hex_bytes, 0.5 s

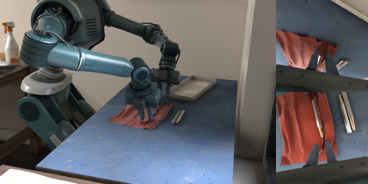R 34 447 1061, 15 91 39, 94 0 -35, 20. L 98 447 1225, -15 90 -42, 94 1 -33, 20. Base. Camera 475, 0 32 95, 100 -1 0

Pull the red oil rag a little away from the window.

7E47F88438187F680BFFF81D7FE84280A8107FAE91800800800
